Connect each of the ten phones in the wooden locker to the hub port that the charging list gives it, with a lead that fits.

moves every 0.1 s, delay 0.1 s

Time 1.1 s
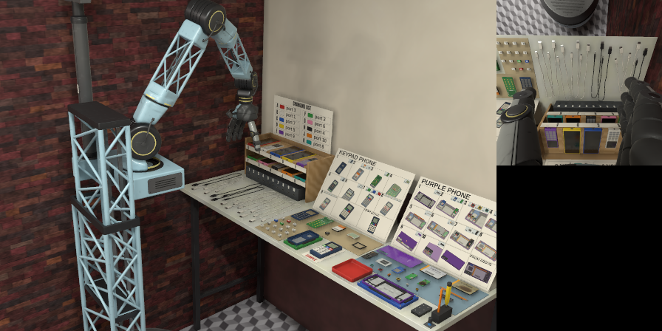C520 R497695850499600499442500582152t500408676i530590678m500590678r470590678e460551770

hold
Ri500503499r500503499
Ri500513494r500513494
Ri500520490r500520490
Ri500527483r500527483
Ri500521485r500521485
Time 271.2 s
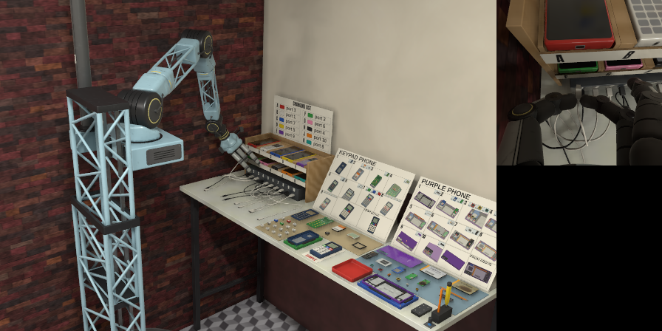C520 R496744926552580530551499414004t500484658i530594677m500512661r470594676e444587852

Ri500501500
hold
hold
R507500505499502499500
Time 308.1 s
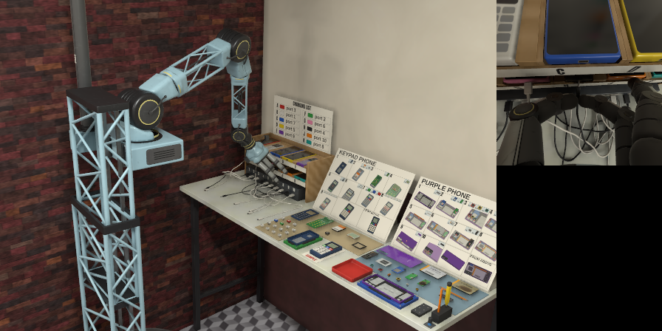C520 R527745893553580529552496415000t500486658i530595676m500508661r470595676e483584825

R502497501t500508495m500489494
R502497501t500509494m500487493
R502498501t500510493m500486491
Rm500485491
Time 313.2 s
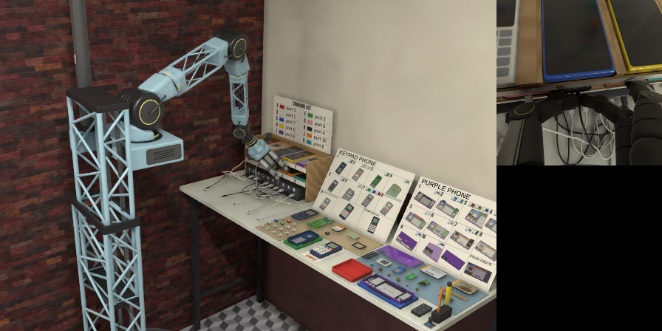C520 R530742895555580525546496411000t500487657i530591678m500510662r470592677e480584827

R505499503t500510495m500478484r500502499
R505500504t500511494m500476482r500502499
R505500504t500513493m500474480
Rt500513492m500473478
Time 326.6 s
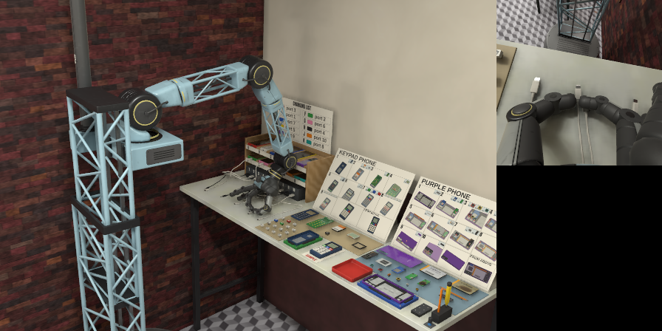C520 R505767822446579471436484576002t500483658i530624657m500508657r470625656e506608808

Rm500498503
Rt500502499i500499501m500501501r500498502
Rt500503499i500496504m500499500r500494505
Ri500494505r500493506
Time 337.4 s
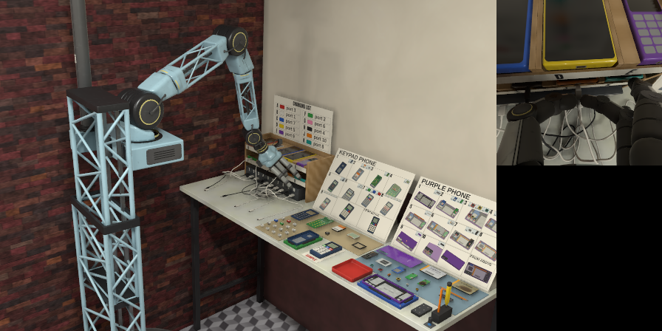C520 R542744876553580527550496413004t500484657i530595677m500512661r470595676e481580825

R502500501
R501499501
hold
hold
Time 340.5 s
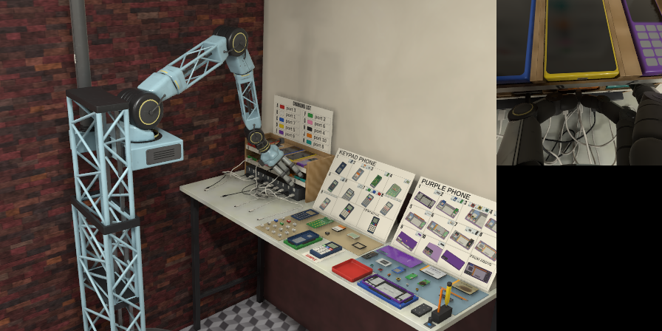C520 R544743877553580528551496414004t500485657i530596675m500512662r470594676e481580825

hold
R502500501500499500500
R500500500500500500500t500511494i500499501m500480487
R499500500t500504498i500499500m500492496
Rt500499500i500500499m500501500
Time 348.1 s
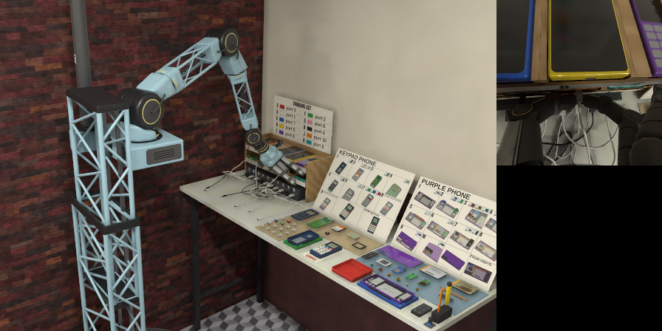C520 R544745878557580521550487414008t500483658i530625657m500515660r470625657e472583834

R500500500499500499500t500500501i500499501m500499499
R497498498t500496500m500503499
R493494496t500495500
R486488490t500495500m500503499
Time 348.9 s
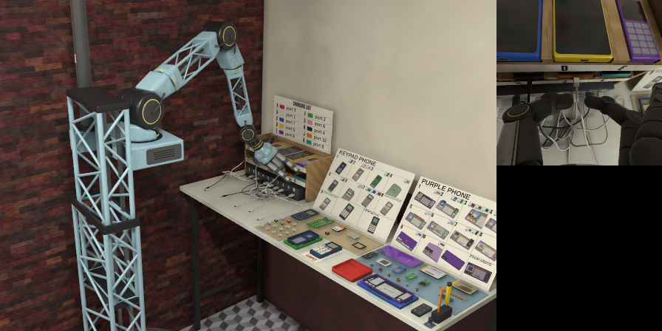C520 R535737870557579521552484416018t500478658i530624657m500519660r470625657e468570829

R480485473477471493500
R485492480471463492500
R489494482469461493500
R490494482468461494500
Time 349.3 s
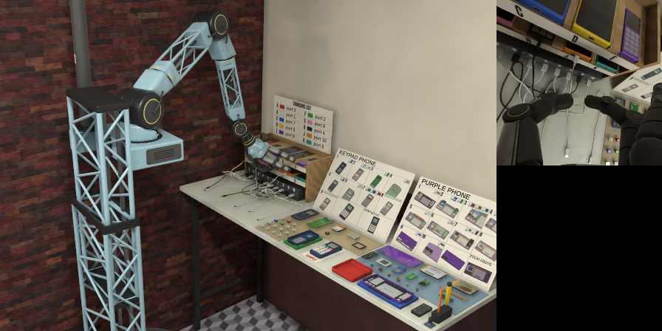C520 R527732860556581519577458452018t500478658i530625657m500519660r470625657e456564833

R490495483468461495500
R490497484469461496500
R492498483469461497500
R493499483469461499500
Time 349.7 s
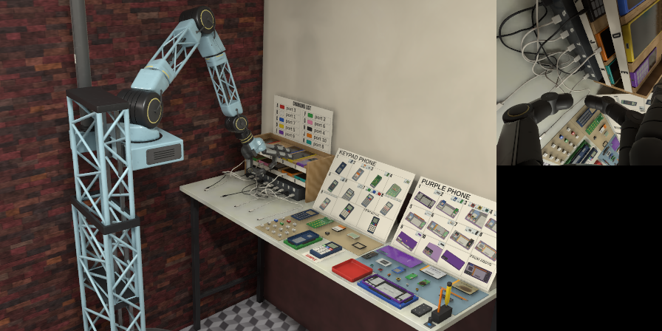C520 R523730853551585513583447520018t500478658i530625656m500519660r470625657e443564840

R492500485469461501500
R493501485470461504500
R493502484471460506500
R494503483472461509500
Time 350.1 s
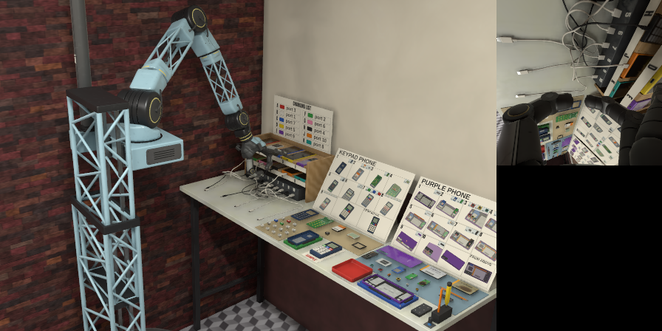C520 R519730846544590503555471578018t500478658i530625656m500519660r470625657e439563841

R494505484473461512500
R496506486475464514500
R497507488479468516500
R496508489482472517500e550500471
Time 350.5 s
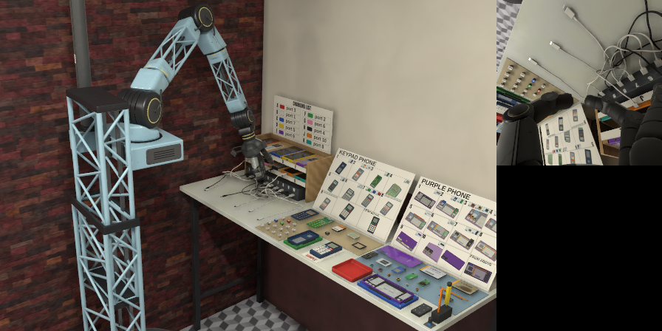C520 R517732840532594491513506599018t500478658i530625656m500519660r470625657e448561836

R496510489485475518500e549505472
R495512490488477520500e548511475
R496514490489478522500e550516474
R497517491491480525500e551524476
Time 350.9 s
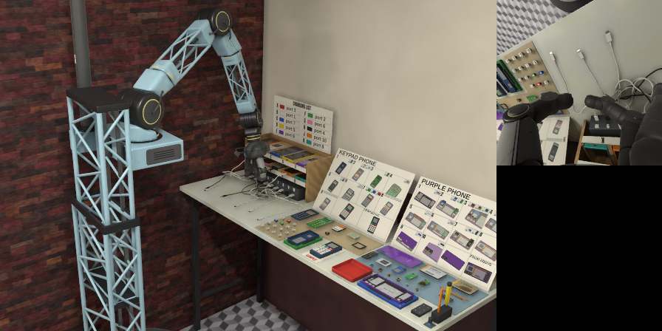C520 R514736835511597477467526591018t500478658i530625656m500519660r470625657e470564823

R496521491493482527500e554533474
R496523492494484528500e554540474
R496527492496487530500e550550479
R496532493498490531500e542559489
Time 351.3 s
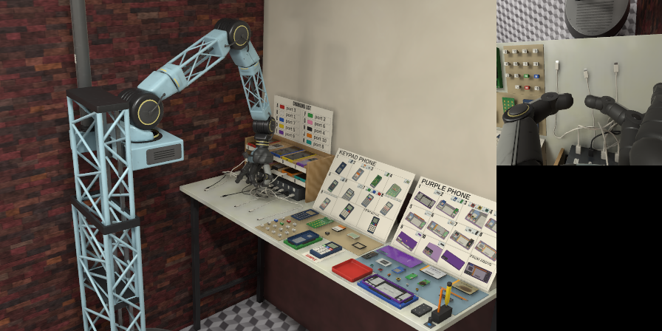C520 R512744831484593466436517575018t500478658i530625656m500519660r470625657e490579815

R495536496500494530500e537564491
R495537498501497527500e536567486
R496529498501499518500e527553487
R497519499501500509500e513530493
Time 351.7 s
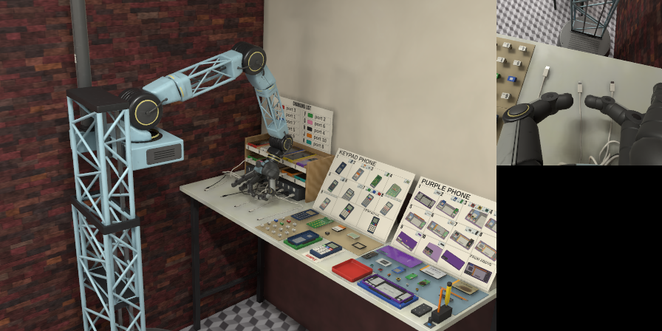C520 R509757830453581464428490569018t500478658i530625656m500519660r470625657e503604810

R497509502
R498505501
hold
R500502499
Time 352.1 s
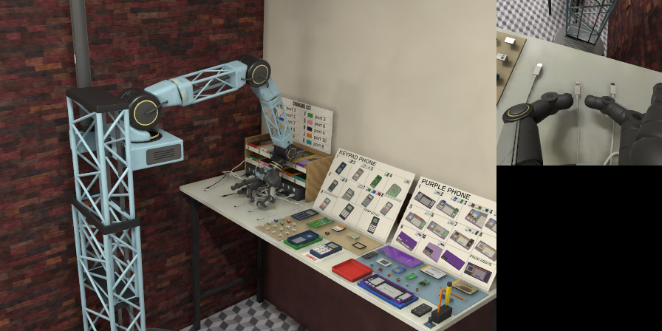C520 R508761830450579464429486569018t500478658i530625656m500519660r470625657e504607810

hold
hold
hold
R496506497500498499500
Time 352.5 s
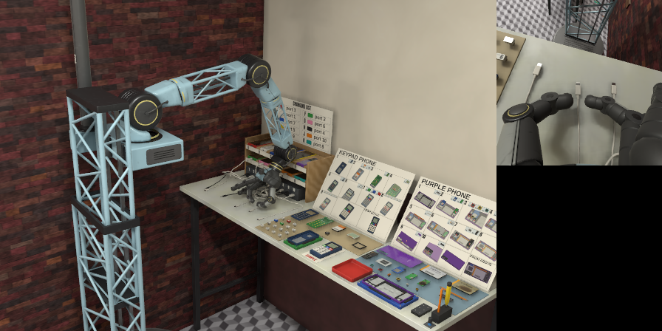C520 R508762830450579464429486569018t500478658i530625656m500519660r470625657e504607810

R492512495500496499500
R492514495
R496512498500498500500
R499509499
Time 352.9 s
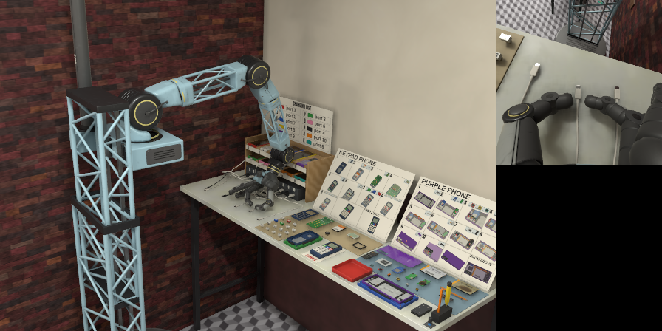C520 R506765828452579462427487567018t500478658i530625656m500519660r470625657e503609812

R499506500t500502500m500498500
Rt500505501m500495500
Rt500504501m500495500
R499503502m500495500
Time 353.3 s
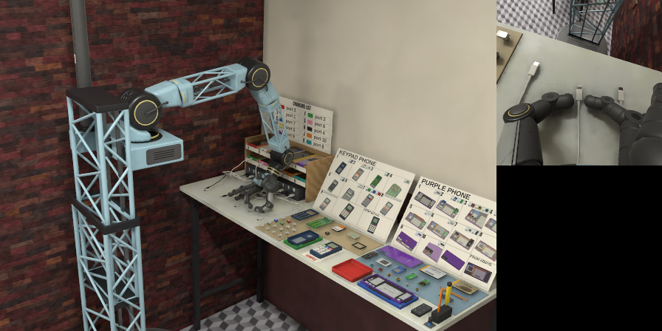C520 R506767828452579462426487566012t500481657i530625656m500516660r470625657e503611812

Rt500503501m500495500
Rm500495500
Rt500503501m500495500
Rt500499500i500499501m500498498
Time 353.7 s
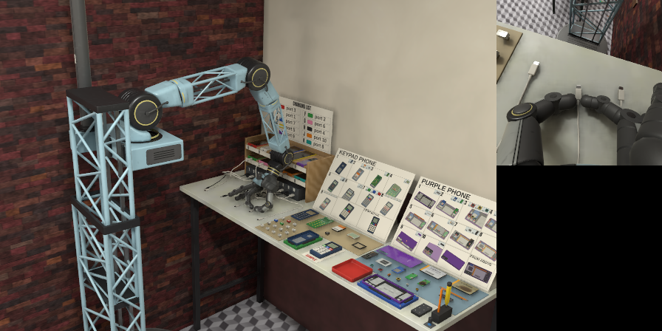C520 R506767828453579462426488566005t500484657i530625656m500512661r470625657e503611812

Rt500501499i500496504m500495496r500496503
Rt500504497i500493506m500491494r500493506
Ri500493506r500493506
Rt500505498i500492506m500490495r500492506
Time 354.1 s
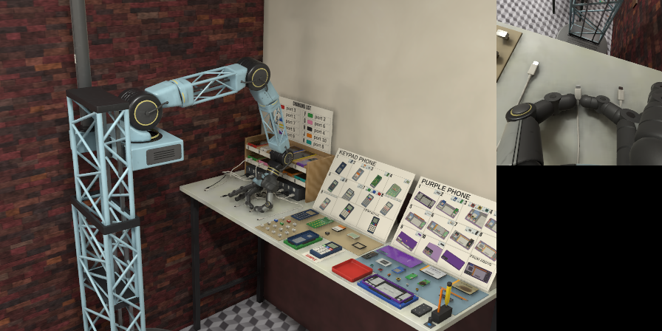C520 R506767828452579462426487566005t500483657i530620661m500511660r470620661e503611812

Ri500492506r500492506
Ri500492506r500492506
Ri500492505r500492506
Ri500492505
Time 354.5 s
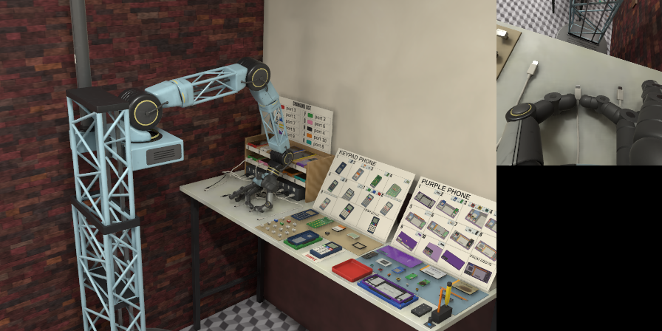C520 R506767828452579462426487566005t500483657i530611668m500511660r470617663e503611812

R500502499t500508496i500493504m500487492r500492506
R500499499t500509496i500493504m500486491
R500497499i500494503m500485491
R500494499i500495502r500492506
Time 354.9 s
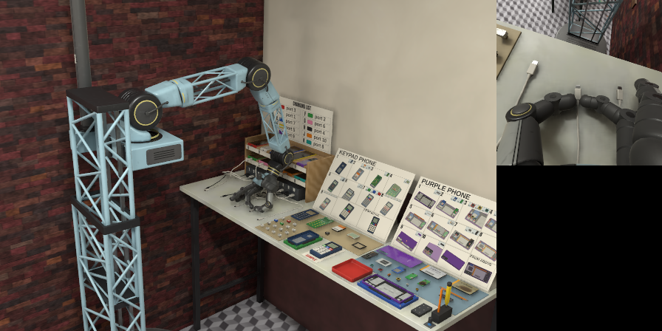C520 R506767828452579463426486566004t500483657i530602673m500511660r470615665e504610811

R500486499498503495500t500509495i500496502r500492505
R500473500494508489500i500496502r500494504
R500460502490514481500t500509495i500496502m500487492r500496502
R501454503488520474500t500510494m500485491r500495503
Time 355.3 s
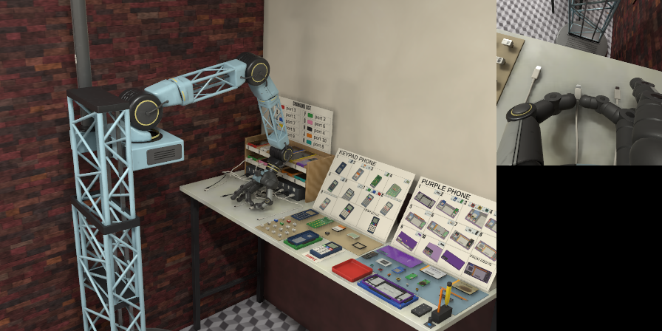C520 R506762828455581462429493570004t500483658i530597675m500511660r470607671e501603813

R502454504488525470500
R504460503490527469500r500496502e443450531
R505466504492528469500e441460532
R506472504495529470500e442469530
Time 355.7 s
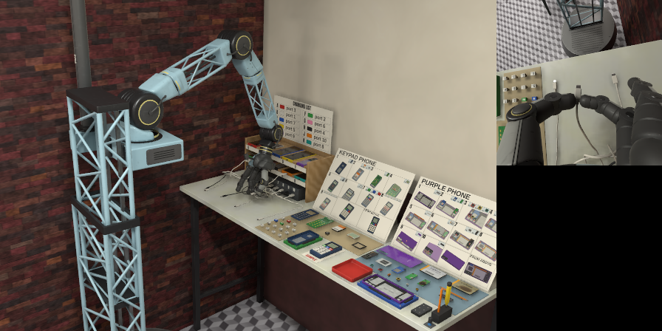C520 R508743829478589460465531588004t500483658i530595677m500511660r470601674e477577827

R507476505498530470500r500497501e444476527
R509480504500531469500e445483526
R510484506503533469500r500497501e445488526
R511488506507536469500r500496501
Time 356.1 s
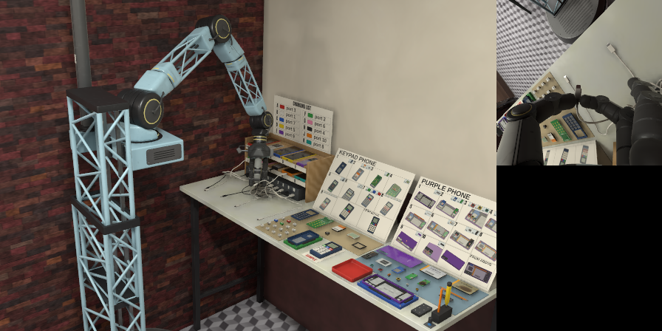C520 R512734830500592462520537591004t500483658i530594677m500511660r470598675e456569837

R513491507511537470500
R514494507515538471500
R515497508519539473500
R516500508522539476500
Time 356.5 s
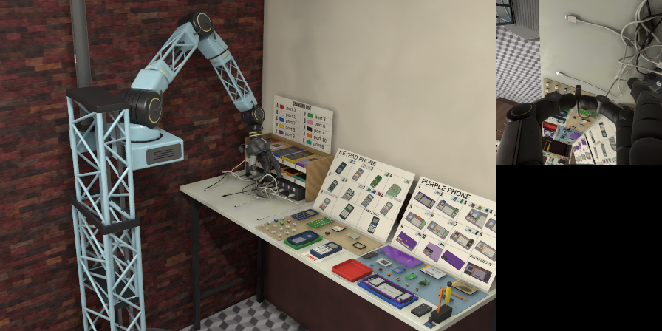C520 R517731833518594470568510573004t500483658i530594677m500511660r470594676e443569843

R518502508525538479500
R519505508527536483500
R519506508527532487500
R517507507526529490500
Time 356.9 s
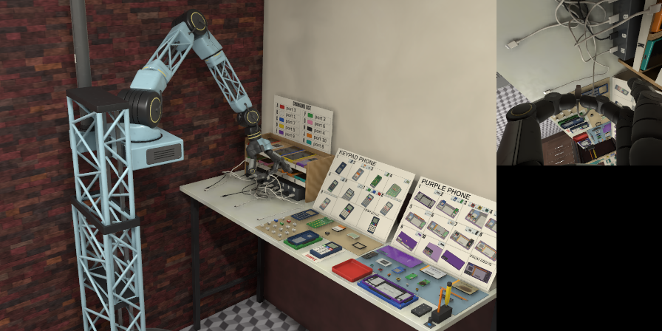C520 R525731837536592488593466517004t500483658i530594677m500511660r470594676e443567842

R516507507525525493500e552488466
R514507506523521496500e555490463
R514507508522518498500m500486492e553494463
R514506508521518498500e549498466
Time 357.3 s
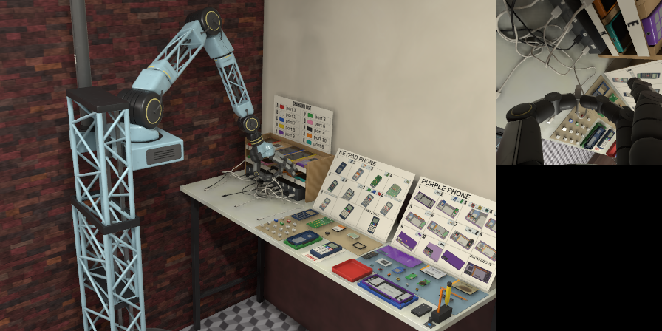C520 R532734840544590503587458474004t500483658i530594677m500511660r470594676e460564830

R514508508522518500500e549503465
R515509509523518501500e550507463
R517511509524517502500e549511464
R520511512525517503500e547516466
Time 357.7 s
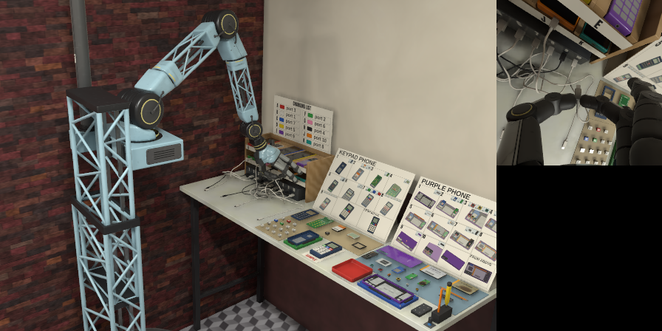C520 R537737844548586517575470442004t500483658i530594677m500511660r470594676e477566818

R523513515527517505500e546521468
R527515518524514505500e540525474
R528515519514508503500
R524511519
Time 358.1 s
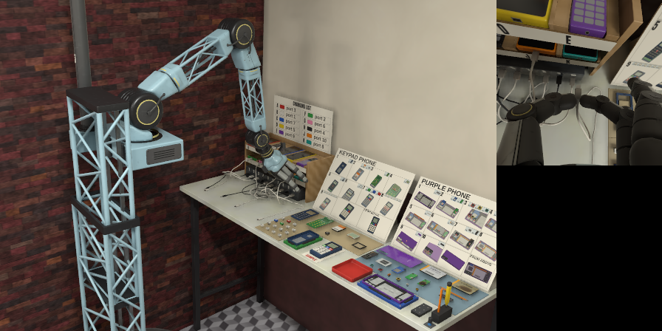C520 R547741850550580533561495421004t500483658i530594677m500511660r470594676e490575810

R515506514
R508502507
R504500502t500508495m500489494r500500501
R502500502t500505497i500499500m500494497r500499501
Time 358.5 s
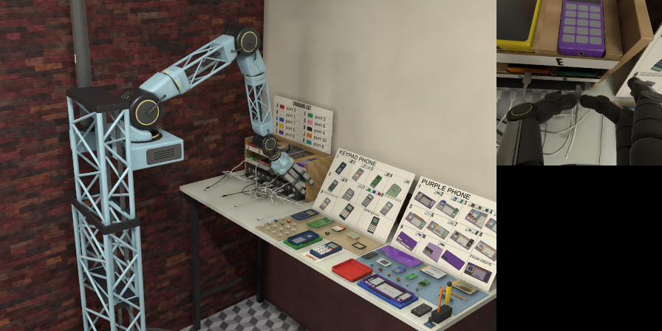C520 R553744854550580534560496420004t500483658i530594677m500511660r470594676e492577811

R501500502
R501500501
Ri500501500r500501500
hold
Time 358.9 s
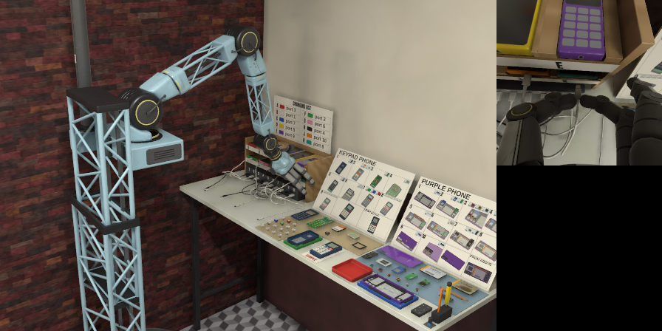C520 R554744855550580534560496420004t500483658i530593677m500511661r470594677e492578810

hold
R502500503500501500500
R504500506500502500500m500493497
R505501507
R504501504t500506497m500492496
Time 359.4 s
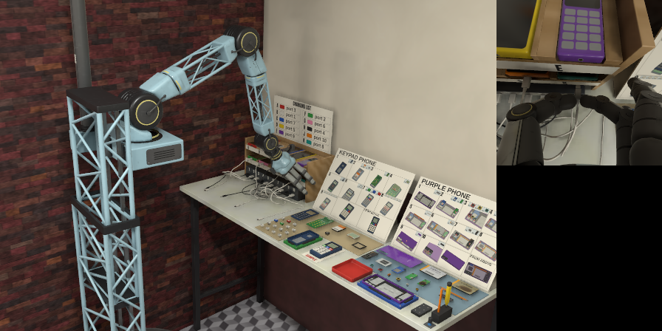C520 R555744857550580533559496419004t500483658i530594677m500511661r470595677e491578812

R503501501
R502500501
R502500501
hold
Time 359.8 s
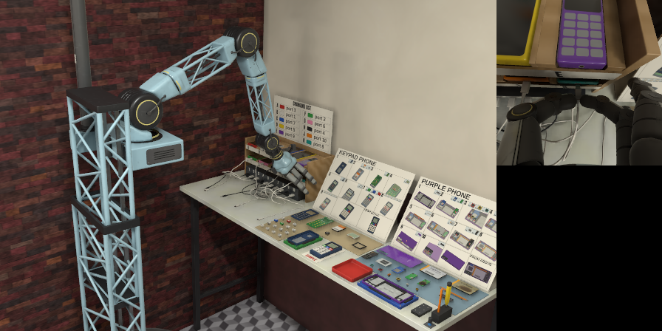C520 R556744857550580533559496419004t500484658i530594677m500511661r470595677e491579812

R501500500
hold
R500499501
hold
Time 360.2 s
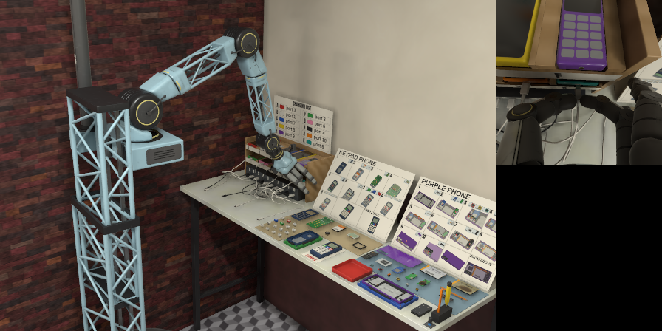C520 R556744857550580533559496419004t500484658i530594677m500511661r470595677e491579812

R501498501
hold
hold
R501499500
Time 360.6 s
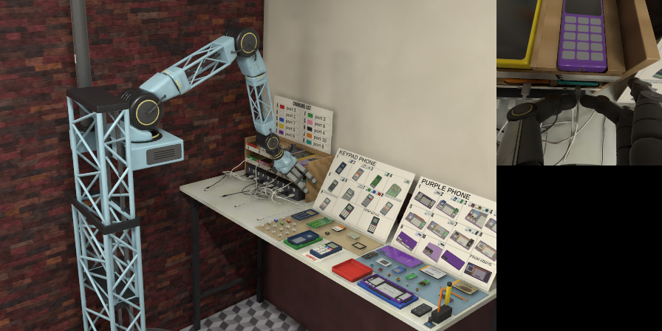C520 R556744858550580533559496419004t500484658i530594677m500511661r470595677e491579812

R502499501
hold
R502500501m500490495
Rt500507496i500500499m500488493
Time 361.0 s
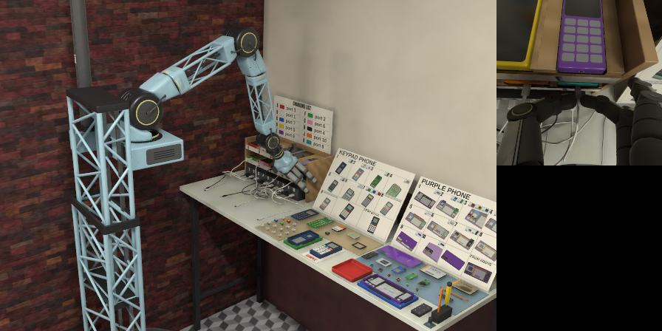C520 R557743858550580533559496419004t500484658i530594677m500511661r470595677e491579812

Rt500508495m500487492
Rt500509495m500485491
Rt500510494i500501500m500483490
R501500501t500514491i500501500m500477484r500500499
Rt500515491m500476484
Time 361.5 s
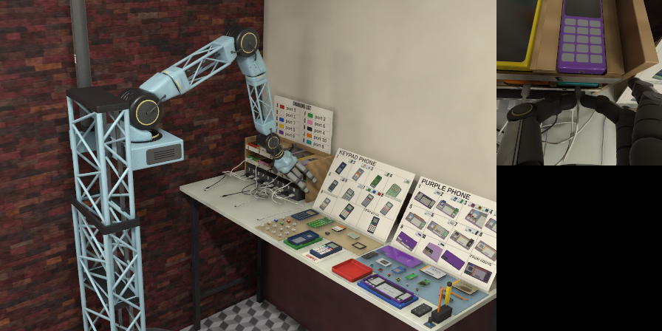C520 R557743858550580533559496419004t500484658i530595676m500511661r470595677e491579812

R501500502m500475483
R502500503t500516490
R503500503
R504500503
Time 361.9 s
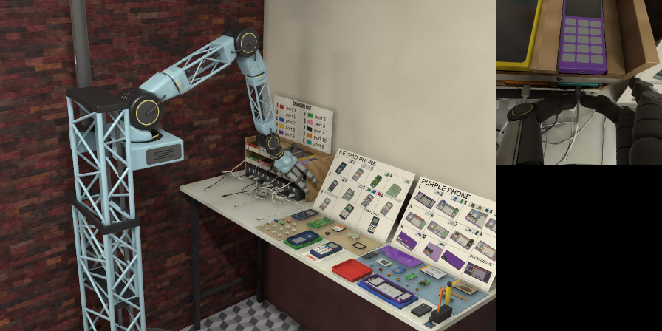C520 R557743858550580533559496419004t500484658i530595676m500511661r470595676e491579812

R505500504
R505500504
R506500505
R506500505
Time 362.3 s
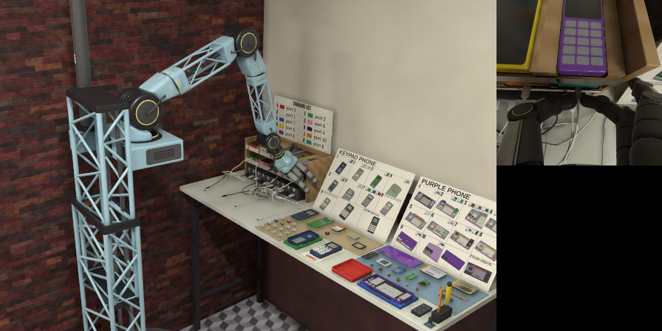C520 R557743859550580533559496419004t500484658i530595676m500512661r470595676e491579812

R505500504
hold
hold
R502500502
